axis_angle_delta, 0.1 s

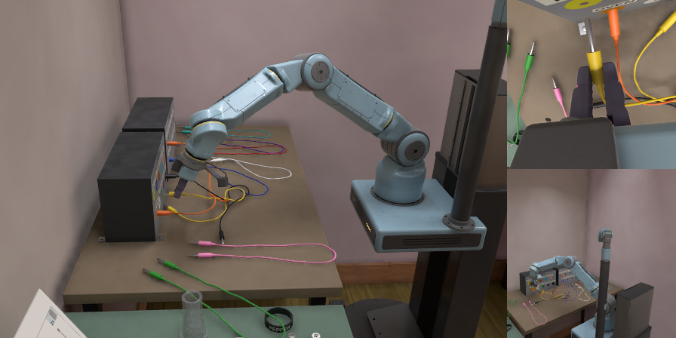R 731 232 132, 43 -1 -90, -1 -100 0, 11. Base. Camera 621 1401 748, -6 -90 -43, -100 7 1

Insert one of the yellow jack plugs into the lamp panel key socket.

position: 0.5 0.0 -0.1; rotation: 0.61 0.54 -0.58 0.9; gripper: 0.0
